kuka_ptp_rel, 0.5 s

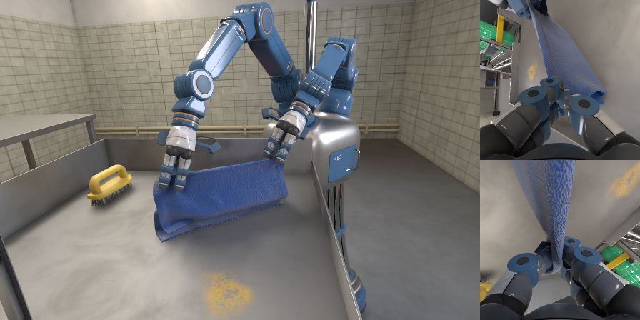R joints 56 29 -18 80 14 23 -58, 267 -777 1043, 23 -46 -86, 87 -29 39, 0, tips 0 -13 116, 16 7 119, -17 7 119. L joints -61 82 1 51 22 21 -9, 328 -530 1062, 9 -75 -65, -60 48 -64, 0, tips 0 3 115, 17 -5 118, -20 -10 120. Torso joints 253. Camera 812 -989 1275, -77 56 -32, 60 80 -4

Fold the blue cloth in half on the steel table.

R: PTP_REL {A1 -2.32, A2 1.42, A3 -1.64, A4 -5.35, A5 -1.03, A6 3.74, A7 3.27}
L: PTP_REL {A1 -0.23, A2 1.73, A3 -1.59, A4 -6.02, A5 -0.92, A6 3.11, A7 0.63}
